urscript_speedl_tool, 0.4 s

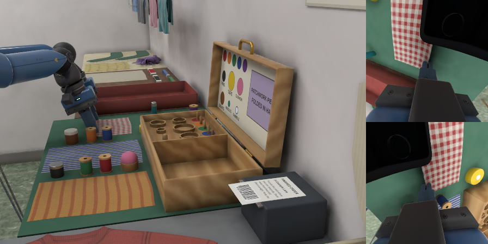R -284 396 1175, 31 95 6, 93 -32 18, 2. L -309 396 1299, 32 95 6, -93 32 -18, 2. Base. Camera 1177, -1 31 95, 100 3 0

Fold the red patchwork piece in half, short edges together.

speedl(in_tool([0.001, -0.002, -0.003, -0.01, -0.01, 0.01]), a=5) # right
rq_move(204) # right
speedl(in_tool([-0.001, 0.002, -0.002, 0.00, 0.00, 0.00]), a=5) # left
rq_move(204) # left
set_base([0.000, 0.000, 0.000])
